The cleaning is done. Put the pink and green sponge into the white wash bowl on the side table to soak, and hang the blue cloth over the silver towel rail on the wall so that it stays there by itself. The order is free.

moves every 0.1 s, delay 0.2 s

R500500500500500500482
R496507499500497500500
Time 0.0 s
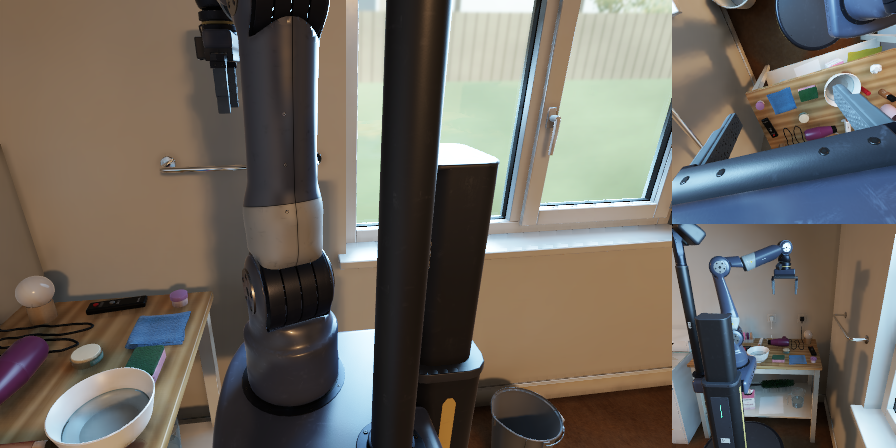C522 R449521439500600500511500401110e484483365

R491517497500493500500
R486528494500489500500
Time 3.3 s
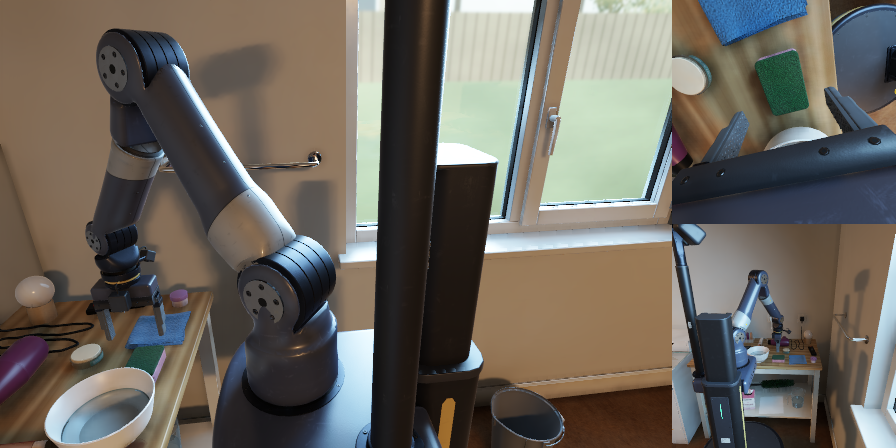C522 R393634417500600500599500513092e432502396

R500501500
R500508501
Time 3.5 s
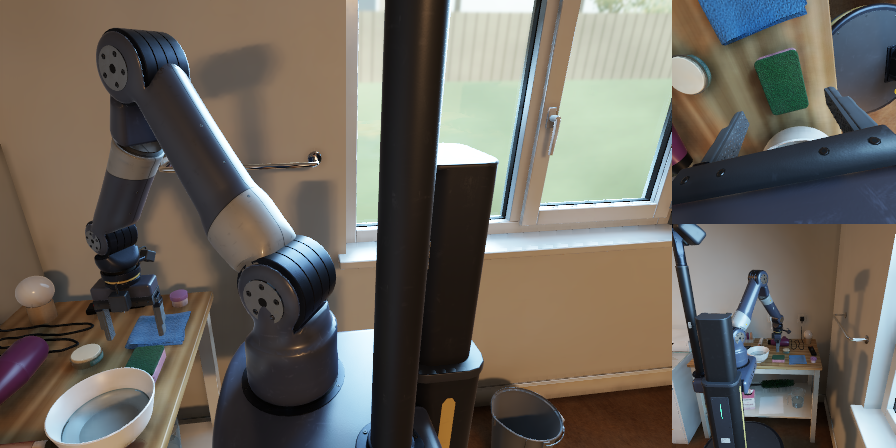C522 R393633417500600500599500513092e432502396

R501517501
R501524500
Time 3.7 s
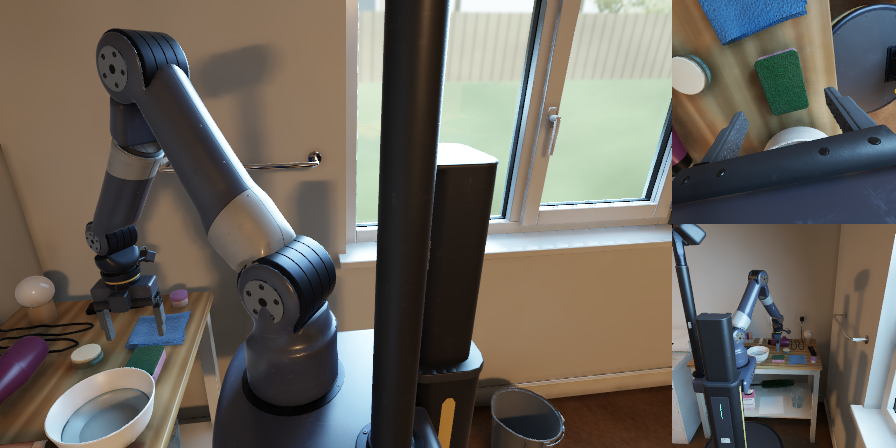C522 R393634417500600500599500513092e431502396

R500528500
R500530500501501500500
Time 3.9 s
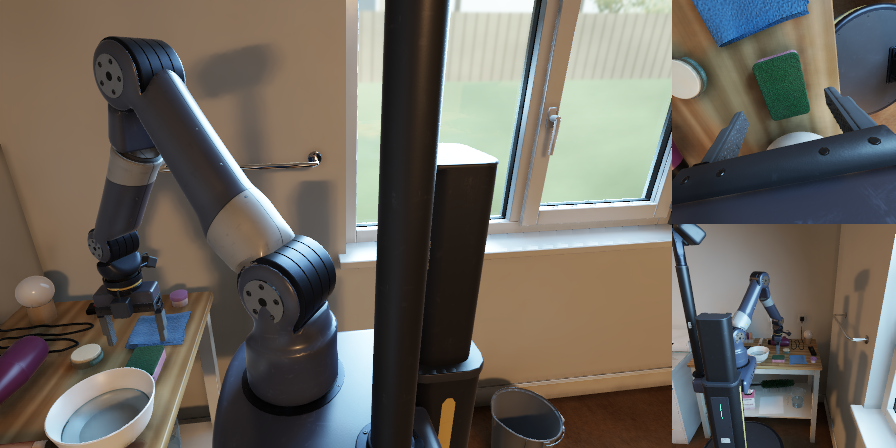C522 R393639417500600500599500513092e429504397

R501529500
R500524500500500501500
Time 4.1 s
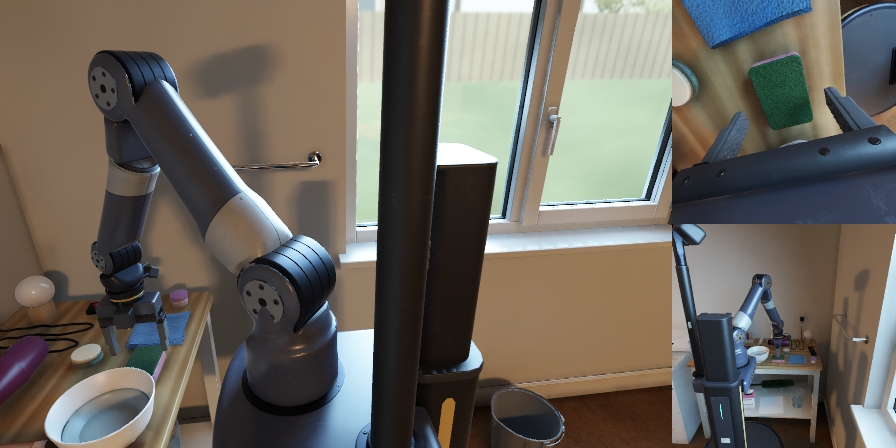C522 R393645417501600500599500513092e425508400

R500517501
R501509500
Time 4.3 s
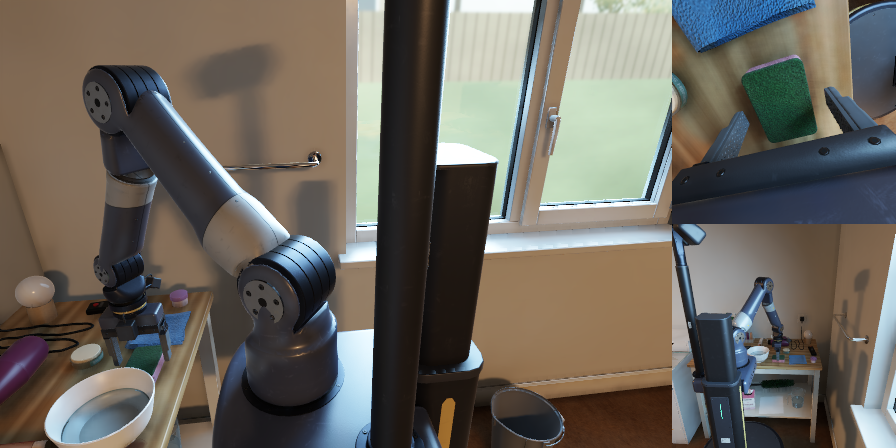C522 R393652417501600500599499512092e421513401

hold
hold
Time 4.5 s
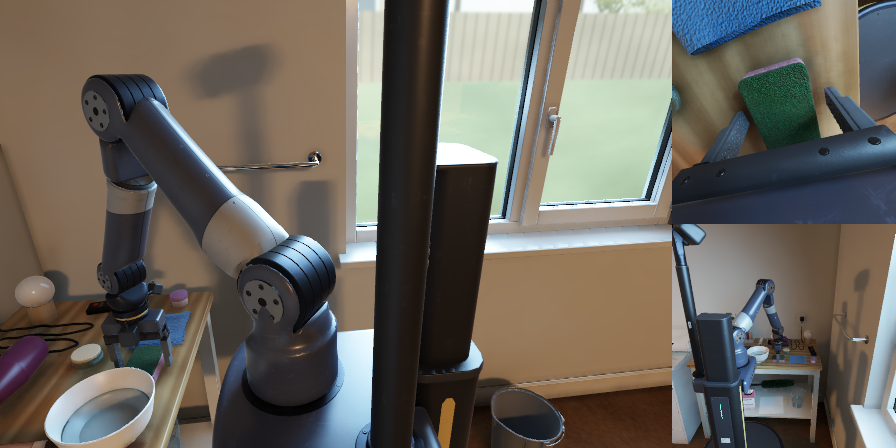C522 R393655417500600500599500512092e419516403

R500499500500500500460
R500500500500500500460
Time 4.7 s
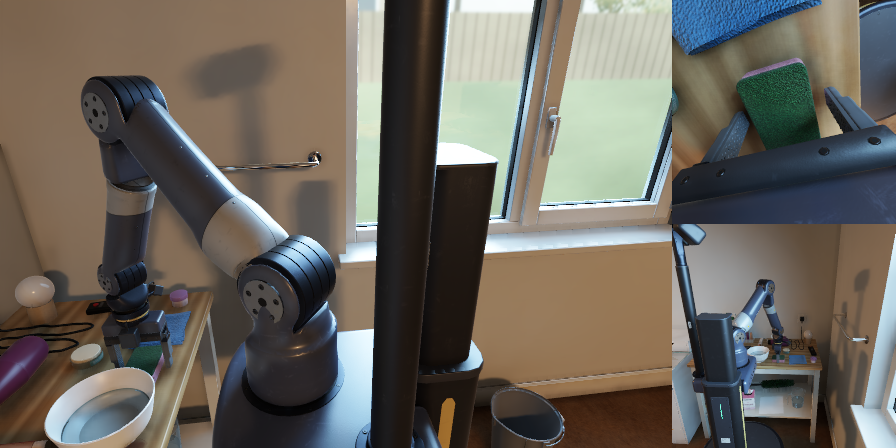C522 R393655417500600500599500512092e418517403

R501500500500500500460
R501499500500500500465
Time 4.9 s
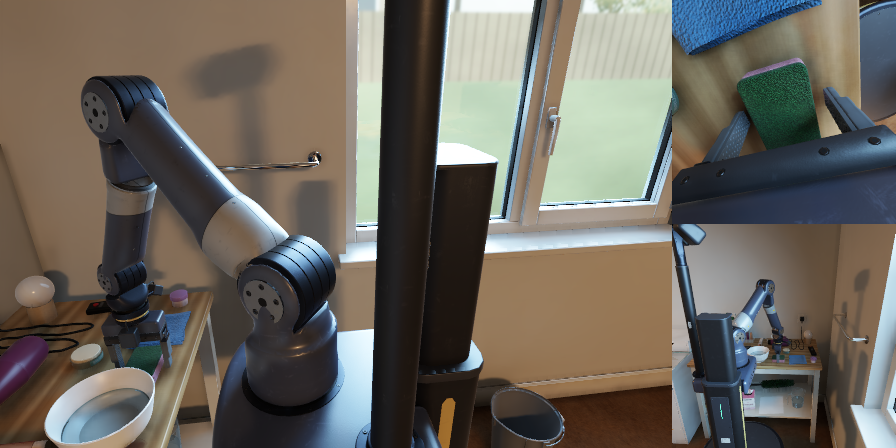C522 R393655417500600500599500512085e418517403

hold
hold
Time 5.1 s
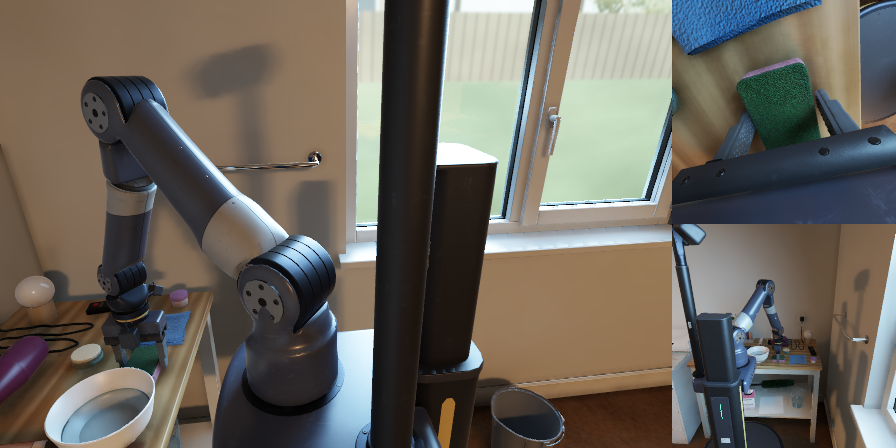C522 R393655417500600500599500512067e418517403

hold
hold
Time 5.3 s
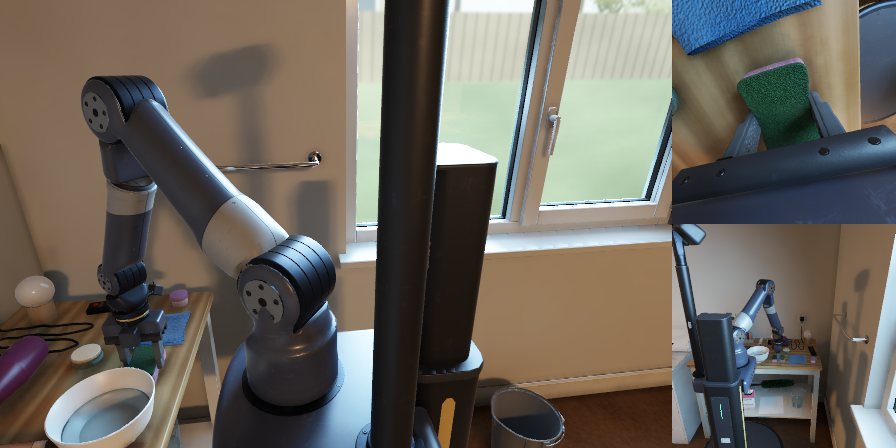C522 R393655417500600500599500512052e418517403

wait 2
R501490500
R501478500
